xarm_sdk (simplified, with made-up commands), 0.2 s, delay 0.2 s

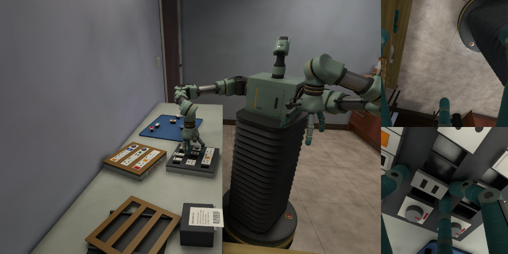R 499 -197 56, 0 4 -100, 53 -85 -3, 42, tips 0 -58 147, 12 8 146, -12 8 146. L 356 279 295, 0 0 -100, 0 -100 0, 142, tips 0 82 147, 71 -41 147, -71 -41 147. Base. Camera 1161 496 658, -62 -65 -43, -72 70 -1
right.set_servo_cartesian([498.8, -197.1, 56.4, -178.1, -1.3, 31.8])
right.set_gripper_position(249)
right.move_thumb(0.0, -58.1, 146.8)
right.move_index(11.8, 8.0, 146.0)
right.move_middle(-11.9, 7.8, 146.2)
left.set_servo_cartesian([355.8, 279.3, 295.0, 179.9, 0.1, 0.0])
left.set_gripper_position(850)
left.move_thumb(0.0, 82.0, 146.6)
left.move_index(71.1, -41.1, 146.5)
left.move_middle(-71.1, -41.0, 146.5)
base.move(0.0, 0.0, 0.0)

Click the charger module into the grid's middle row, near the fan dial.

right.set_servo_cartesian([499.6, -198.2, 72.0, -178.7, -0.9, 31.8])
right.set_gripper_position(239)
right.move_thumb(0.0, -57.9, 146.8)
right.move_index(11.4, 8.1, 145.9)
right.move_middle(-9.7, 5.2, 146.5)
left.set_servo_cartesian([355.9, 279.3, 294.9, 179.9, 0.1, 0.0])
